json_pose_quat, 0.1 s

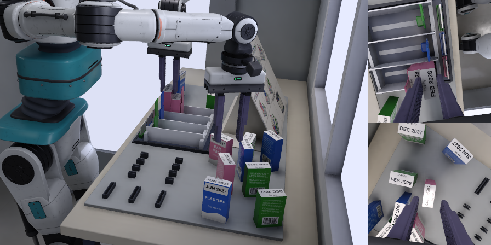R 564 -265 160, 0 0 -100, -94 -34 0, 42. L 353 90 129, 0 8 -100, -100 7 1, 28. Base. Camera 584 -1228 632, -12 90 -42, 99 15 5
{"right": {"position": [0.564, -0.265, 0.160], "rotation": [0.001, 0.819, -0.574, 0.000], "gripper": 0.042}, "left": {"position": [0.353, 0.090, 0.129], "rotation": [0.027, -0.682, 0.731, 0.030], "gripper": 0.028}, "base": [0.000, 0.000, 0.000]}

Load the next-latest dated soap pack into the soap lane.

{"left": {"position": [0.351, 0.098, 0.120], "rotation": [0.008, -0.682, 0.731, 0.004], "gripper": 0.025}}
